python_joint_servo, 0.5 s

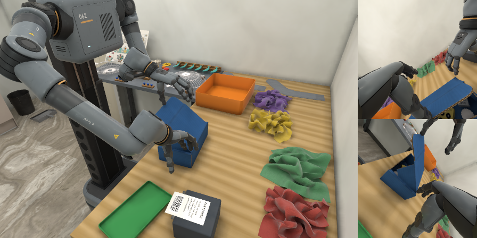R joints 66 60 -103 68 -21 39 60, 614 -216 115, 26 0 -97, -1 100 0, 96, tips 17 -13 122, 29 106 123, 6 107 124, -18 107 121. L joints 14 4 -55 106 -38 -87 61, 504 -39 226, 33 6 -94, -94 -11 -34, 96, tips 17 9 122, 29 -106 123, 6 -107 125, -18 -107 121. Torso joints 771. Base. Camera 894 -688 639, -42 72 -55, 88 48 -4
right.servo_j([1.153, 1.045, -1.790, 1.185, -0.375, 0.676, 1.048])
right.gripper.move(0.096)
right.move_thumb(0.017, -0.013, 0.122)
right.move_index(0.029, 0.106, 0.123)
right.move_middle(0.006, 0.107, 0.124)
right.move_ring(-0.018, 0.107, 0.121)
left.servo_j([0.250, 0.064, -0.959, 1.858, -0.661, -1.512, 1.070])
left.gripper.move(0.096)
left.move_thumb(0.017, 0.009, 0.122)
left.move_index(0.029, -0.106, 0.123)
left.move_middle(0.006, -0.107, 0.125)
left.move_ring(-0.018, -0.107, 0.121)
torso.move(0.771)
base.move(0.000, 0.000, 0.000)

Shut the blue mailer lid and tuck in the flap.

right.servo_j([1.227, 0.638, -1.905, 0.737, -0.309, 0.929, 1.286])
left.servo_j([0.250, 0.067, -0.960, 1.856, -0.664, -1.506, 1.075])
left.move_thumb(0.017, 0.008, 0.123)
left.move_index(0.029, -0.106, 0.124)
left.move_ring(-0.018, -0.106, 0.121)
